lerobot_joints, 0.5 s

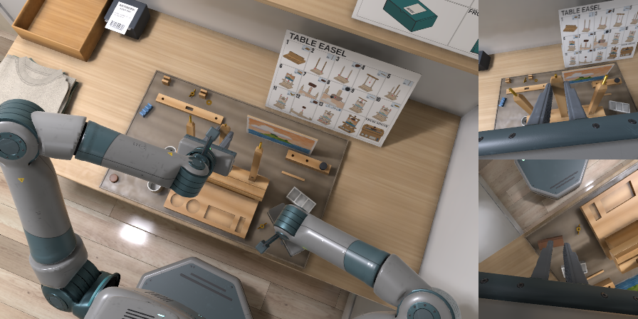R joints 133 38 -126 135 -69 64 -61, 423 -181 156, 0 0 -100, 60 80 0, 22. L joints 147 21 -117 124 90 -67 102, 569 71 351, 67 5 -74, 7 -100 0, 25. Torso joints 613. Camera 235 -135 1455, 25 12 -96, 43 -90 0
{"right_j1.pos": 132.7, "right_j2.pos": 37.7, "right_j3.pos": -125.7, "right_j4.pos": 134.7, "right_j5.pos": -69.5, "right_j6.pos": 63.5, "right_j7.pos": -61.2, "right_grip.pos": 17, "left_j1.pos": 146.8, "left_j2.pos": 20.9, "left_j3.pos": -117.1, "left_j4.pos": 123.6, "left_j5.pos": 90.1, "left_j6.pos": -67.0, "left_j7.pos": 102.4, "left_grip.pos": 19, "t1.pos": 613.4}

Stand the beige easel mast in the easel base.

{"right_j1.pos": 132.7, "right_j2.pos": 37.7, "right_j3.pos": -125.7, "right_j4.pos": 134.7, "right_j5.pos": -69.5, "right_j6.pos": 63.6, "right_j7.pos": -61.3, "right_grip.pos": 17, "left_j1.pos": 146.5, "left_j2.pos": 20.7, "left_j3.pos": -117.3, "left_j4.pos": 123.9, "left_j5.pos": 89.6, "left_j6.pos": -66.9, "left_j7.pos": 103.1, "left_grip.pos": 34, "t1.pos": 613.3}
